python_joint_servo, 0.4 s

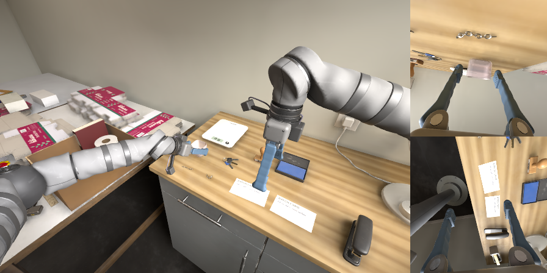R joints 97 36 -79 106 -127 129 -35, 483 -134 1089, 0 0 -100, 87 -50 0, 124. L joints 73 36 -85 87 -144 41 -152, 750 100 935, 71 -40 -59, 49 87 0, 80. Camera 108 7 1445, 82 7 -57, 8 -100 0
right.servo_j([1.688, 0.626, -1.377, 1.848, -2.213, 2.251, -0.610])
right.gripper.move(0.124)
left.servo_j([1.270, 0.634, -1.487, 1.510, -2.518, 0.717, -2.660])
left.gripper.move(0.080)

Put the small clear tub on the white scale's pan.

right.servo_j([1.663, 0.621, -1.344, 1.848, -2.254, 2.290, -0.342])
left.servo_j([1.275, 0.627, -1.498, 1.497, -2.513, 0.705, -2.655])
left.gripper.move(0.059)
